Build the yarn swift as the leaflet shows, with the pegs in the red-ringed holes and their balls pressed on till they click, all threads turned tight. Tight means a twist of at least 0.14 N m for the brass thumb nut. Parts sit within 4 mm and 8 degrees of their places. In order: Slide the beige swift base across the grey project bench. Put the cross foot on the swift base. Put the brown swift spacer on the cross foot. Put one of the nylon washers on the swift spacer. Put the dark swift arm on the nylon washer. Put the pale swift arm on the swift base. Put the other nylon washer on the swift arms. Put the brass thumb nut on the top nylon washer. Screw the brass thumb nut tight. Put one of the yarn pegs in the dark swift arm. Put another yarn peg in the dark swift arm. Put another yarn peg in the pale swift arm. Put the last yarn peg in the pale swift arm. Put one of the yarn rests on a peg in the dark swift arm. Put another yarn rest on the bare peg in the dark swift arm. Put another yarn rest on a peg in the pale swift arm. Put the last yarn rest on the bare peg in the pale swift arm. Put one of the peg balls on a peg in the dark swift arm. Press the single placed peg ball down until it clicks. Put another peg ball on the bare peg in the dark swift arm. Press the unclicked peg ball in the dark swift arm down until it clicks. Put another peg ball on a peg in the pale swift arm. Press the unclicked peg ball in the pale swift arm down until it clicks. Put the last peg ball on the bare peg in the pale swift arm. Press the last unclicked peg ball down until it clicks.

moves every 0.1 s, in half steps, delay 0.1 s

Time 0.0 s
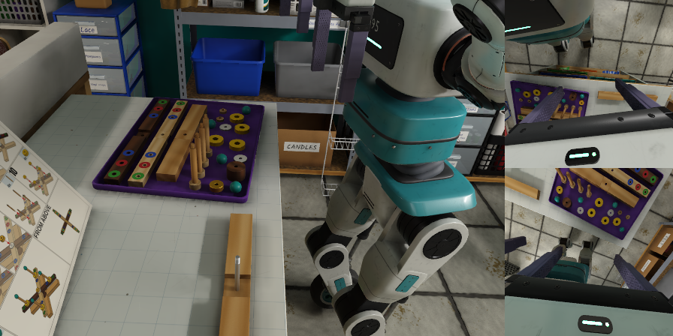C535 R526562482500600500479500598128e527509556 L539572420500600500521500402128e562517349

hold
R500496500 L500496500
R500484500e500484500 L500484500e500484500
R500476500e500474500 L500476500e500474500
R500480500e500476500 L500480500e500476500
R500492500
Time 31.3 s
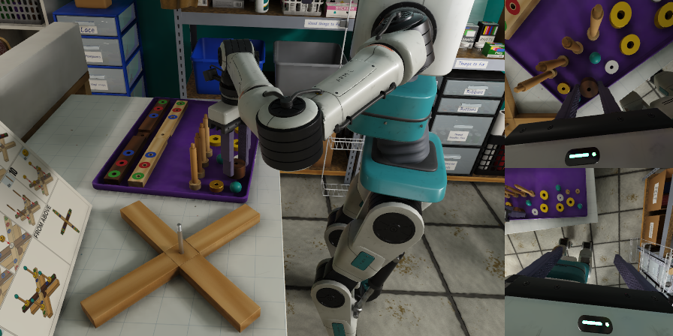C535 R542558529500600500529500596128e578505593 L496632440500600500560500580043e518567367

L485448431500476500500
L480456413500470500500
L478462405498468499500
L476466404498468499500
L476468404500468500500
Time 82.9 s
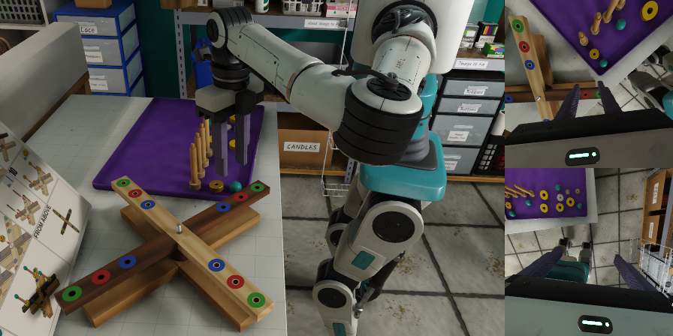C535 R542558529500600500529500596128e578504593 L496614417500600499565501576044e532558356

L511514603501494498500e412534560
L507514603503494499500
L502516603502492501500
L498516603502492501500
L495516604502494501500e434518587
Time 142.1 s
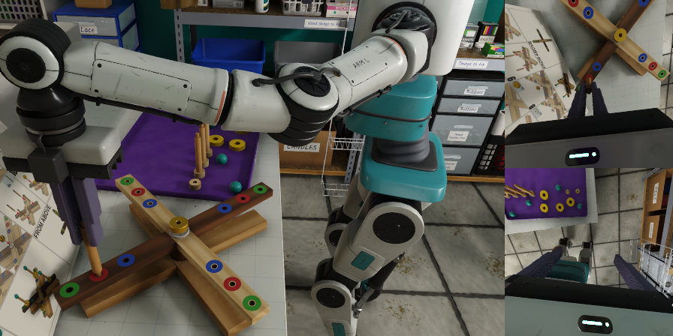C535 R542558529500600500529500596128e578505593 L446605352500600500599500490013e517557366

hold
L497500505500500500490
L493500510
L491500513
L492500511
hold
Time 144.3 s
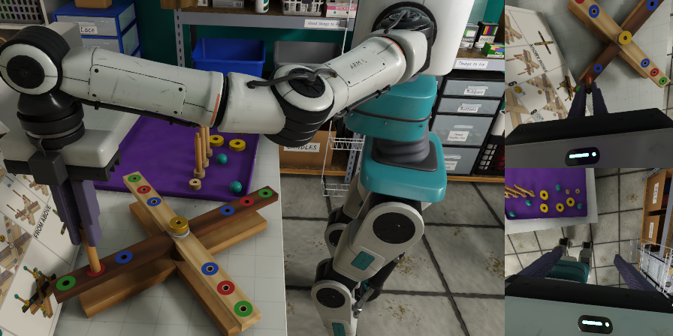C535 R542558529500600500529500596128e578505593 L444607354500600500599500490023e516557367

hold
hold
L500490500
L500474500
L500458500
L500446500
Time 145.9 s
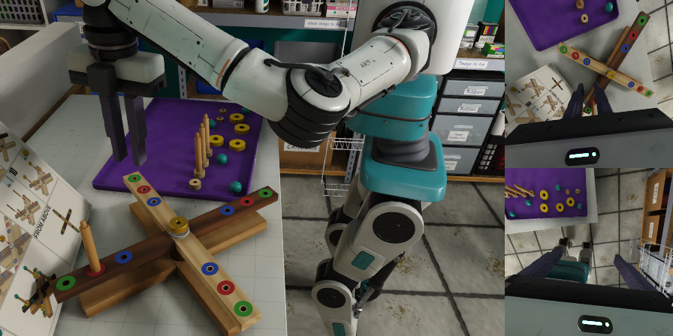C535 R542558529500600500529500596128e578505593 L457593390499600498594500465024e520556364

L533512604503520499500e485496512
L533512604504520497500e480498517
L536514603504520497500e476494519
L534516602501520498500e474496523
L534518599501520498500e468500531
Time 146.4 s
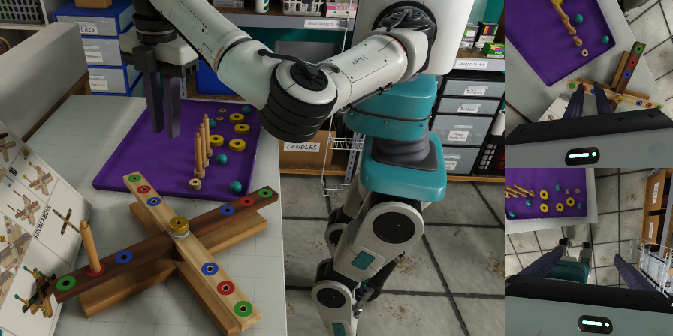C535 R542558529500600500529500596128e578505593 L466596417500600499586500448024e515555368

L534522599503520499500e467496532
L530526588503518499500e470494532
L523530568502514501500e476502528
L513532543502508501500e485510519
L507534517501504498500
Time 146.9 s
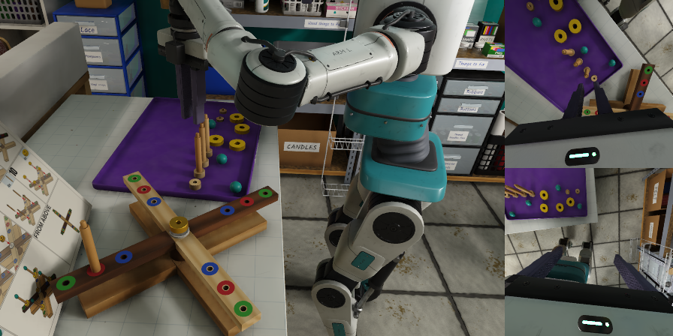C535 R542558529500600500529500596128e578505593 L474603440499600499576500435024e508556376

L501526503
hold
hold
hold
L500516500
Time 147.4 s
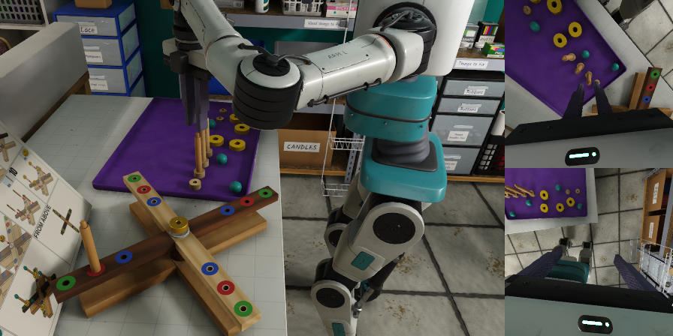C535 R542558529500600500529500596128e578505593 L474607441500600500576500435024e508557376

L500534500
L499546497
L498546499
L500542500
L500532500
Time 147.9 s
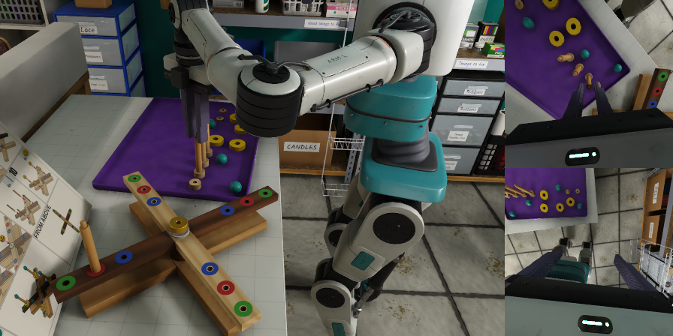C535 R542558529500600500529500596128e578505593 L474617441500600500576500435024e509561375

L500518500
L500506500
hold
L500500500500500500475
hold
hold
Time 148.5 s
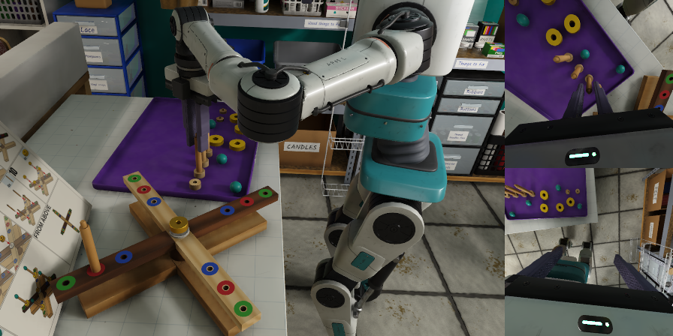C535 R542558529500600500529500596128e578505593 L474621441500600500576500435024e509561375

hold
L500498500
L500490500
L500480500
L500476500
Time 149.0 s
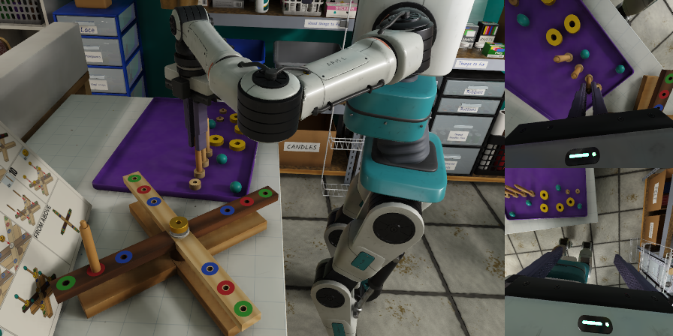C535 R542558529500600500529500596128e578505593 L474619441500600500576500435012e509561375

L501472498
L507462490500502500500
L517454477500504500500
L531452453500508500500
L543454435500510500500
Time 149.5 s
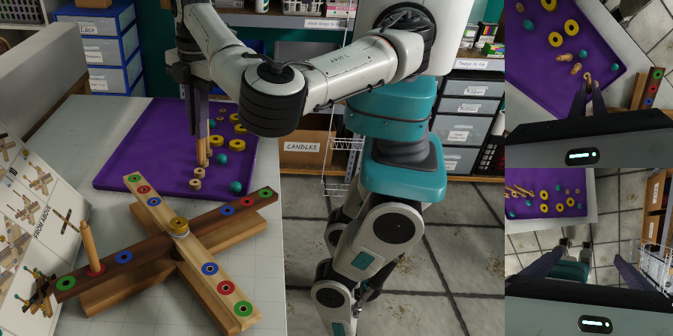C535 R542558529500600500529500596128e578505593 L477609437500600500574500433012e512557371

L550460422500512500500
L552466419499514497500
L555472418499514497500
L555476418499514497500
L555480418498514499500
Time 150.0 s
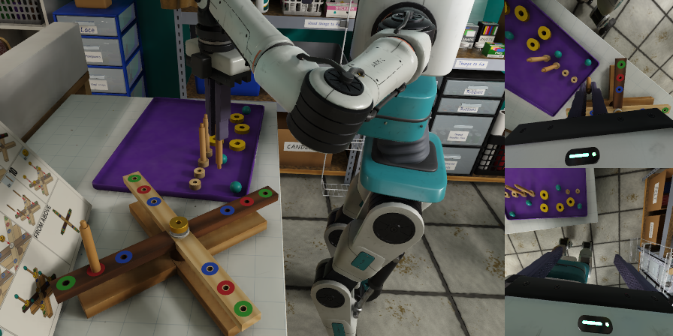C535 R542558529500600500529500596128e578505593 L491599416499600501565501424012e534554355

L553486422498514499500
L544498433498512499500
L533510450501508498500
L518522471501504498500
L507526488498502499500
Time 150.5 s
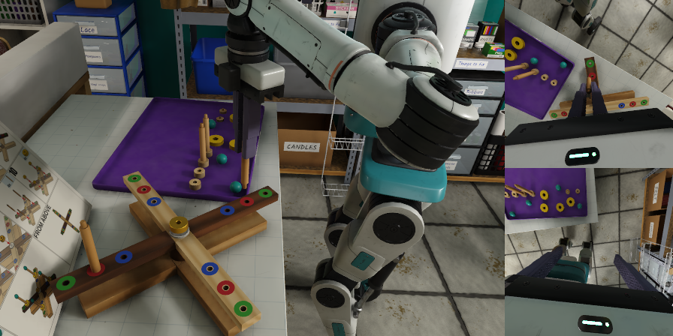C535 R542558529500600500529500596128e578505593 L502599398500600501557501418012e555552348

L502518496
hold
hold
hold
L497502501500500500509
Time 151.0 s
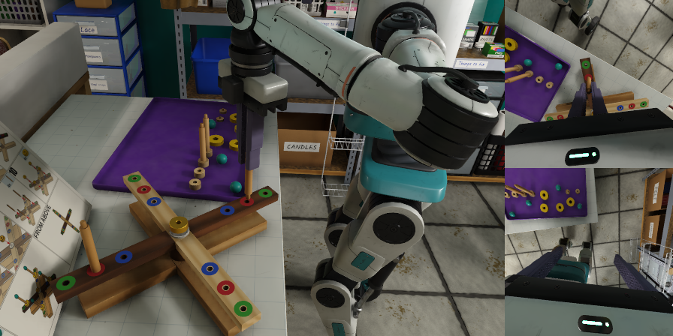C535 R542558529500600500529500596128e578505593 L503602398500600500557500418012e556552347

L497506501
L497508501
L500508500
L500508500502500501509
L500508500502500501509
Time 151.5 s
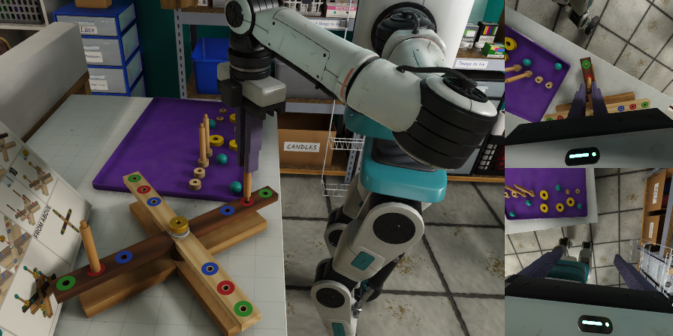C535 R542558529500600500529500596128e578505593 L502604398500600500557500418013e556552347

L500508500
L500506500500500500509
hold
hold
L500506500
L500510500
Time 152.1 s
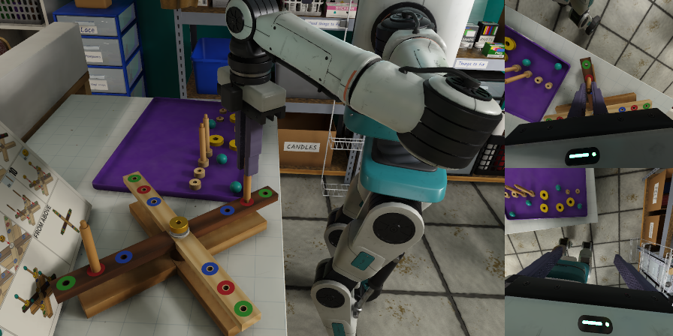C535 R542558529500600500529500596128e578505593 L502605398500600500557501418013e557551347

L501510498
L501508498
L500506500
hold
hold
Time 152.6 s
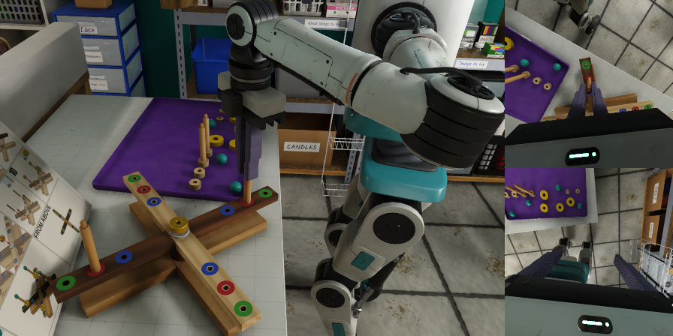C535 R542558529500600500529500596128e578505593 L502607397500600500557500418013e557551347

hold
L500500500500500500511
hold
hold
hold
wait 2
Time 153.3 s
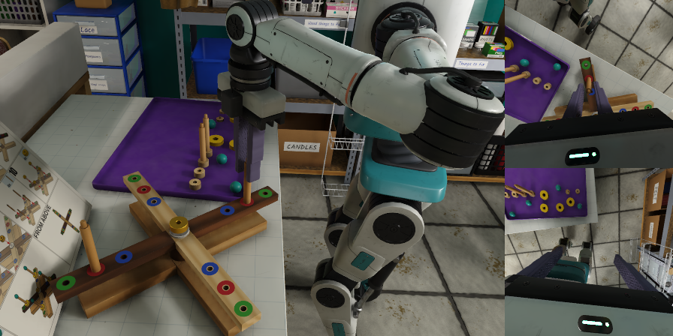C535 R542558529500600500529500596128e578505593 L502607397500600500557500418024e557551347

L502490501
L502474501
L500456500
L497442501
L493444514500496500500
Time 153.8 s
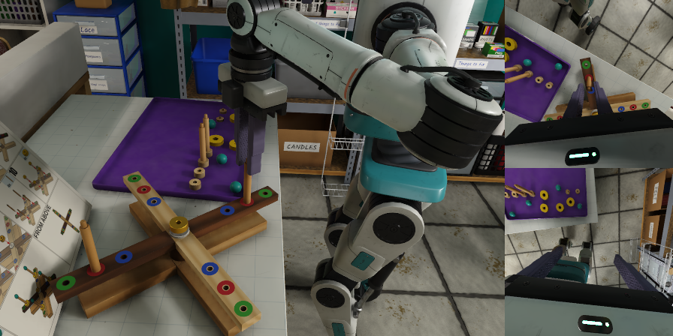C535 R542558529500600500529500596128e578505593 L502600398500600500557501418024e555552348

L484456535498488499500
L471474559498478499500
L457490581500470500500e395504540
L452504595500466500500e394502550
L453510597500466500500e399502558
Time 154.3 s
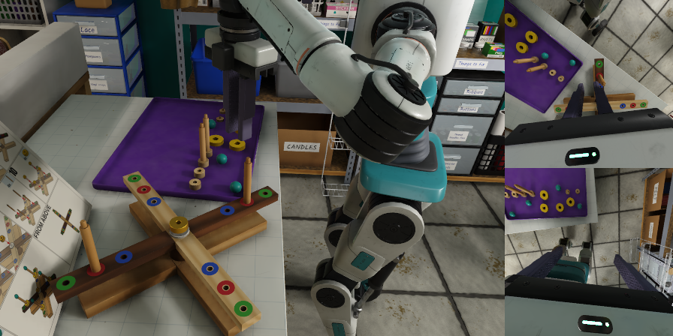C535 R542558529500600500529500596128e578505593 L495592412500600500571500429024e531553356

L451514596502466501500e409500565
L451516596502464501500
L453520597502464501500e426496572
L453526597502466501500e435490572
L457530586501470503500
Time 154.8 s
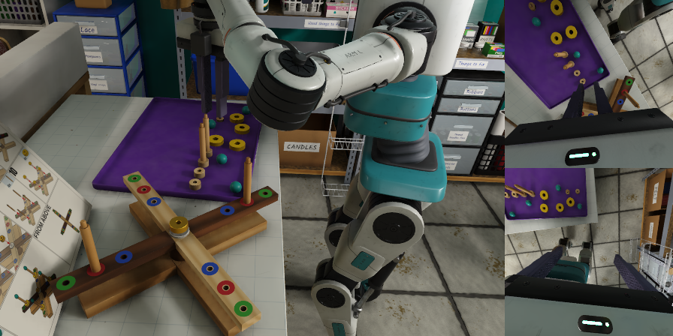C535 R542558529500600500529500596128e578505593 L482597439501600500590499456024e508552376

L464536569501476503500
L477542544502484501500
L490540519502492501500
L498530504
hold
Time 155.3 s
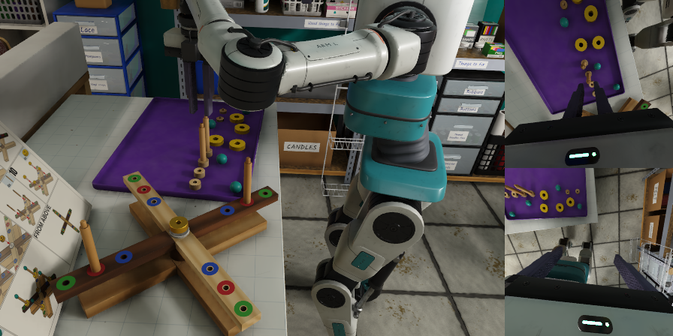C535 R542558529500600500529500596128e578505593 L476607452500600499596499471024e502555384

L500502500
hold
hold
L500516500
L498534499
L499544497
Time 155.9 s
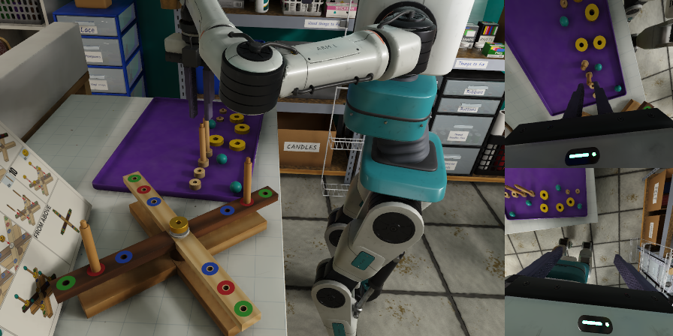C535 R542558529500600500529500596128e578505593 L476610452500600500596500471024e503556384

L501546498
L502542501
L500534500
L500518500
L500506500
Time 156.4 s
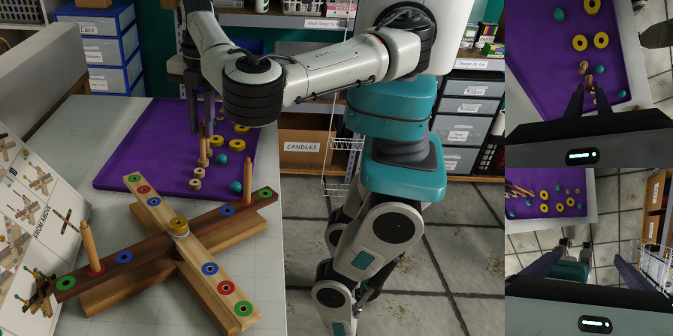C535 R542558529500600500529500596128e578505593 L476620452500600500596500471024e503560383

hold
L500500500500500500476
hold
hold
hold
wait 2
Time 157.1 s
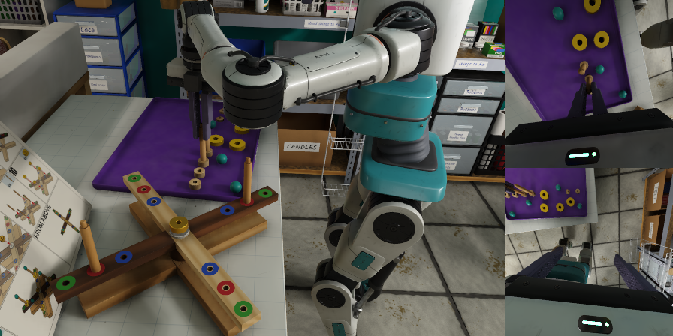C535 R542558529500600500529500596128e578505593 L476621452500600500596500471012e503560383

L500498500
L500488500
L500478500
L500474500
L501470498
L503458481500498500500
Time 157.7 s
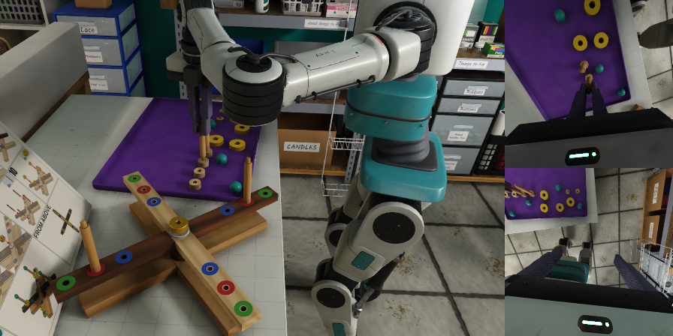C535 R542558529500600500529500596128e578505593 L476616452500600500596500471012e503558383

L506450458
L514454431500496500500
L518460410500494500500
L520470398499494497500
L519476395499494497500
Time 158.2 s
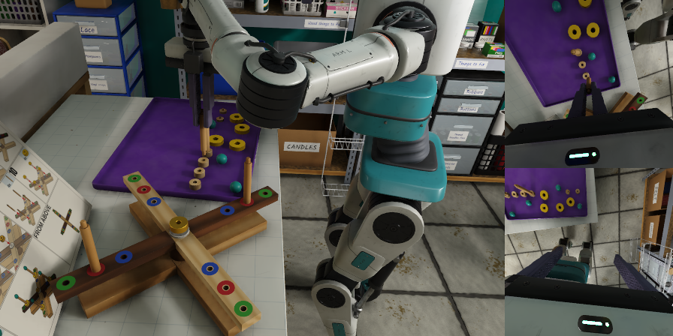C535 R542558529500600500529500596128e578505593 L479604435499600501597501475012e515554368

L518480397498494499500
L521482396498494499500
L521486396500494500500
L519488395500494500500
L519490395498494499500
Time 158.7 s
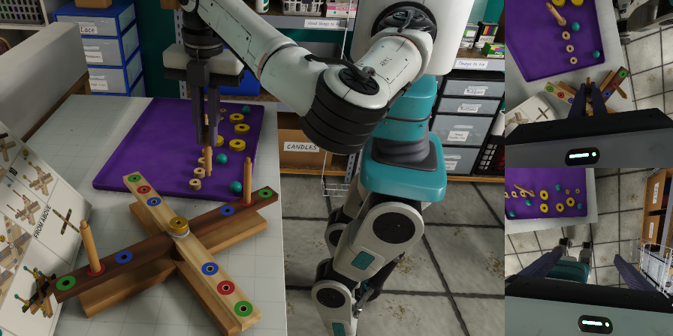C535 R542558529500600500529500596128e578505593 L484599407500600501598501480012e537553353

L520490393498494499500
L520492393498494499500
L520492393498494499500e565502480
L519494395497494501500e558506488
L519496395497494501500
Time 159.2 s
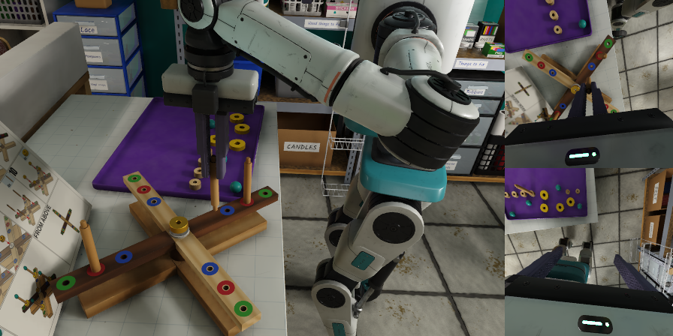C535 R542558529500600500529500596128e578505593 L490597377500600501599500486012e556553347

L520498393498492499500
L520502398e542488497
L517508412500496500500e541476499
L512514430497496501500e530480500
L506522458497496501500e518490500
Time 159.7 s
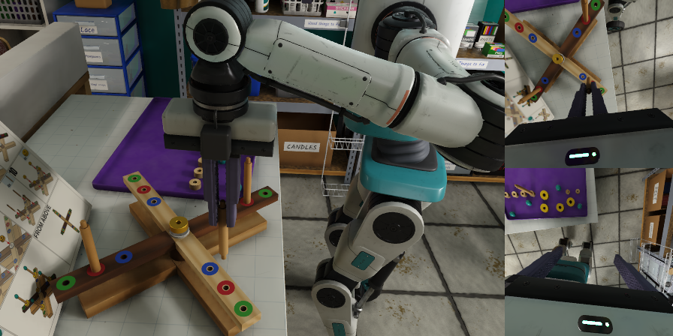C535 R542558529500600500529500596128e578505593 L495598351500600501600500491012e567550346

L502526483
L500518496
hold
hold
L500502500500500500509
L501506498
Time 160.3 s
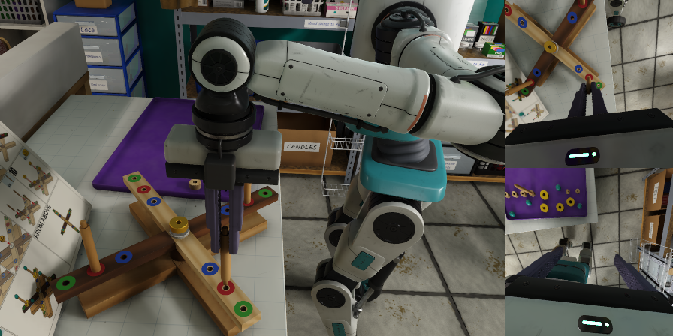C535 R542558529500600500529500596128e578505593 L495602347500600500600500492012e569549346

L501508498
L500508500
L500508500500500500509
L500508500500500500509
L500506500500500500509
